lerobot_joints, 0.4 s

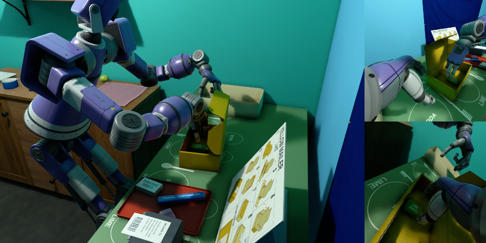R joints 90 23 -81 93 74 -53 -29, 476 78 833, 14 1 -99, -3 100 0, 54, tips 15 12 124, 24 81 125, 6 81 125, -10 40 66. L joints 38 43 10 100 88 -81 -14, 474 275 920, -10 -52 -85, -87 46 -18, 70, tips 15 -4 124, 24 -89 126, 7 -90 125, -10 -40 66. Torso joints 413. Base. Camera 679 -955 1461, -23 85 -47, 97 25 -2
{"right_j1.pos": 90.2, "right_j2.pos": 22.5, "right_j3.pos": -80.6, "right_j4.pos": 93.1, "right_j5.pos": 74.3, "right_j6.pos": -52.7, "right_j7.pos": -28.9, "right_grip.pos": 56, "right_thumb_x.pos": 14.7, "right_thumb_y.pos": 12.1, "right_thumb_z.pos": 124.1, "right_index_x.pos": 23.6, "right_index_y.pos": 81.2, "right_index_z.pos": 124.9, "right_middle_x.pos": 6.2, "right_middle_y.pos": 80.6, "right_middle_z.pos": 124.7, "right_ring_x.pos": -10.2, "right_ring_y.pos": 40.1, "right_ring_z.pos": 65.8, "left_j1.pos": 38.2, "left_j2.pos": 43.2, "left_j3.pos": 10.2, "left_j4.pos": 99.5, "left_j5.pos": 88.5, "left_j6.pos": -80.7, "left_j7.pos": -14.3, "left_grip.pos": 73, "left_thumb_x.pos": 15.1, "left_thumb_y.pos": -4.4, "left_thumb_z.pos": 124.1, "left_index_x.pos": 23.7, "left_index_y.pos": -89.2, "left_index_z.pos": 125.5, "left_middle_x.pos": 6.5, "left_middle_y.pos": -89.8, "left_middle_z.pos": 125.4, "left_ring_x.pos": -9.9, "left_ring_y.pos": -40.3, "left_ring_z.pos": 65.8, "t1.pos": 412.7, "forward.pos": 0.0, "left.pos": 0.0, "turn_left.pos": 0.0}

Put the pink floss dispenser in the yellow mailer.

{"right_j1.pos": 92.9, "right_j2.pos": 34.5, "right_j3.pos": -77.1, "right_j4.pos": 105.8, "right_j5.pos": 74.5, "right_j6.pos": -56.1, "right_j7.pos": -18.5, "right_grip.pos": 56, "right_thumb_x.pos": 14.8, "right_thumb_y.pos": 11.4, "right_thumb_z.pos": 123.8, "right_index_x.pos": 23.5, "right_index_y.pos": 80.6, "right_index_z.pos": 124.9, "right_middle_x.pos": 6.1, "right_middle_y.pos": 80.0, "right_middle_z.pos": 124.7, "right_ring_x.pos": -10.2, "right_ring_y.pos": 40.5, "right_ring_z.pos": 65.1, "left_j1.pos": 38.2, "left_j2.pos": 43.2, "left_j3.pos": 10.2, "left_j4.pos": 99.6, "left_j5.pos": 88.5, "left_j6.pos": -80.7, "left_j7.pos": -14.2, "left_grip.pos": 73, "left_thumb_x.pos": 15.2, "left_thumb_y.pos": -4.5, "left_thumb_z.pos": 124.2, "left_index_x.pos": 23.7, "left_index_y.pos": -89.5, "left_index_z.pos": 125.5, "left_middle_x.pos": 6.5, "left_middle_y.pos": -89.8, "left_middle_z.pos": 125.3, "left_ring_x.pos": -9.9, "left_ring_y.pos": -40.3, "left_ring_z.pos": 65.9, "t1.pos": 412.4, "forward.pos": 0.0, "left.pos": 0.1, "turn_left.pos": 0.0}
